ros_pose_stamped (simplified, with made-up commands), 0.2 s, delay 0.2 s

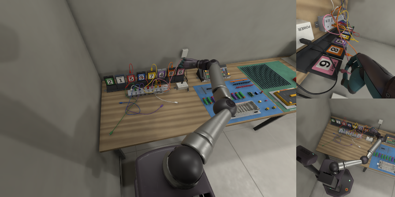R 753 -286 172, 90 9 -42, -6 100 7, 2, tips 17 34 107, 18 57 109, 7 45 62, -10 44 55, -22 43 50. Base. Camera 16 137 760, 60 -12 -79, -19 -98 0
pose: {position: {x: 0.7532, y: -0.2862, z: 0.1724}, orientation: {x: -0.009, y: 0.844, z: 0.046, w: 0.535}}
gripper: {position: 0.0020}
thumb: {thumb_x: 0.0169, thumb_y: 0.0342, thumb_z: 0.1065}
index: {index_x: 0.0185, index_y: 0.0569, index_z: 0.1091}
middle: {middle_x: 0.0066, middle_y: 0.0455, middle_z: 0.0621}
ring: {ring_x: -0.0100, ring_y: 0.0439, ring_z: 0.0550}
little: {little_x: -0.0222, little_y: 0.0426, little_z: 0.0502}
base: {forward: 0.0000, left: 0.0000, turn_left: 0.000}

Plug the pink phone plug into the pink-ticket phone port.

pose: {position: {x: 0.7530, y: -0.2867, z: 0.1707}, orientation: {x: -0.008, y: 0.845, z: 0.045, w: 0.534}}
gripper: {position: 0.0005}
thumb: {thumb_x: 0.0210, thumb_y: 0.0553, thumb_z: 0.0935}
index: {index_x: 0.0235, index_y: 0.0359, index_z: 0.0931}
middle: {middle_x: 0.0066, middle_y: 0.0455, middle_z: 0.0614}
ring: {ring_x: -0.0101, ring_y: 0.0435, ring_z: 0.0554}
little: {little_x: -0.0216, little_y: 0.0422, little_z: 0.0506}
